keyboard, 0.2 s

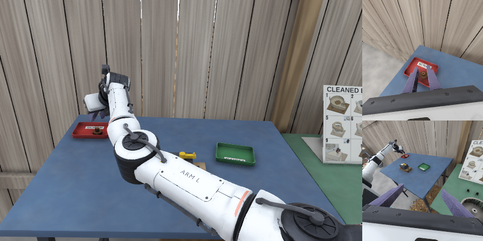R 559 273 398, -63 54 56, 77 33 54, 128. L -280 438 845, -44 69 57, 79 0 61, 27. Camera 520, 3 46 89, 100 -6 0

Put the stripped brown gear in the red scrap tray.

L> d16 r28 s22 z40
